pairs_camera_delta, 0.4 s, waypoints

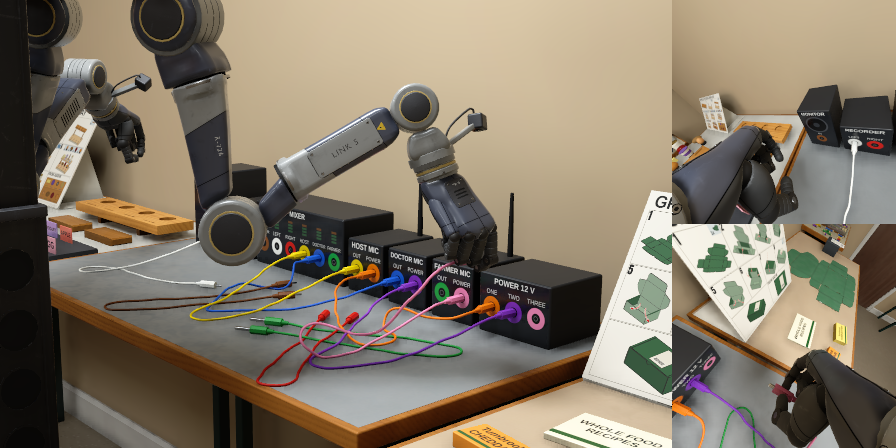R 184 60 1467, -2 84 53, 61 43 -66, 1, tips 19 35 106, 19 57 108, 7 45 62, -10 43 56, -22 42 51. L -405 -128 2112, 22 92 31, -10 34 -94, 12, tips 17 -28 106, 17 -66 107, 7 -44 74, -10 -40 66, -22 -39 59. Base. Camera 504, 0 -98 -20

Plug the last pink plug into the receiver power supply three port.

R: position x=+50 y=+86 z=+60 rotation rx=+0.0 ry=+0.1 rz=-0.1 grip=-1 thumb thumb_x=+3 thumb_y=+24 thumb_z=-17 index index_x=+5 index_y=-24 index_z=-19 middle middle_x=+0 middle_y=-1 middle_z=+1 ring ring_x=+0 ring_y=+0 ring_z=+0 little little_x=+1 little_y=-1 little_z=+1 | L: position x=+0 y=+0 z=+0 grip=-1 thumb thumb_x=+0 thumb_y=+0 thumb_z=+0 index index_x=+0 index_y=+0 index_z=+0 middle middle_x=+0 middle_y=+0 middle_z=+0 ring ring_x=+0 ring_y=+0 ring_z=+0 little little_x=+1 little_y=+0 little_z=-1 | base forward=+0 left=+0 turn_left=+0.0
